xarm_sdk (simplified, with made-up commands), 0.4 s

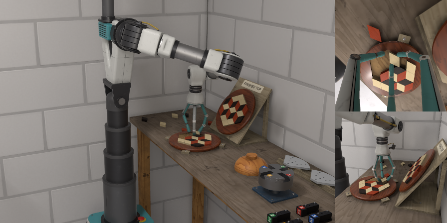R 368 -72 831, 0 2 -100, 49 -87 -2, 40, tips 0 -28 199, 21 14 199, -22 15 198. Base. Camera -618 -1912 1596, 40 87 -30, 91 -42 0
arm.set_servo_cartesian([368.0, -71.8, 831.0, -179.0, -0.3, 29.6])
arm.set_gripper_position(197)
arm.move_thumb(0.0, -28.3, 199.5)
arm.move_index(21.3, 14.2, 198.7)
arm.move_middle(-21.6, 14.5, 198.0)
base.move(0.0, 0.0, 0.0)

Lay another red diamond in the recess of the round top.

arm.set_servo_cartesian([368.7, -73.8, 833.1, -184.6, 0.1, 29.6])
arm.set_gripper_position(208)
arm.move_thumb(0.0, -27.6, 200.1)
arm.move_index(23.8, 13.8, 199.7)
arm.move_middle(-23.3, 14.3, 199.1)
base.move(-0.1, 0.1, 0.0)
